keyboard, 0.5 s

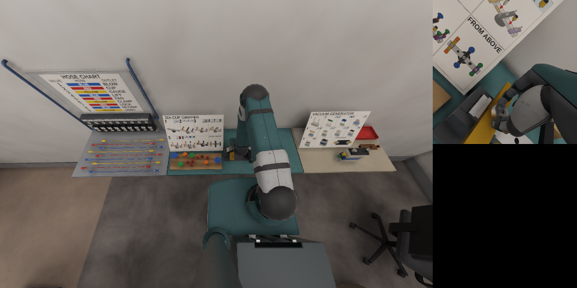R 112 943 466, 0 100 0, -11 0 99, 10, tips 11 28 124, 17 63 126, 7 44 74. Head 0 62. Camera 1037, 0 88 47, 100 0 0

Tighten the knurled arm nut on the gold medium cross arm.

> z8 thumb -5 -11 1 index 3 11 2
